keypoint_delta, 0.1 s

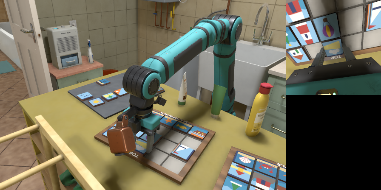R -2 482 560, 0 100 0, 81 0 -59, 54. Camera 507, 0 47 88, 100 -1 0

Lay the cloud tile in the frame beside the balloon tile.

R500500500488501510513501492
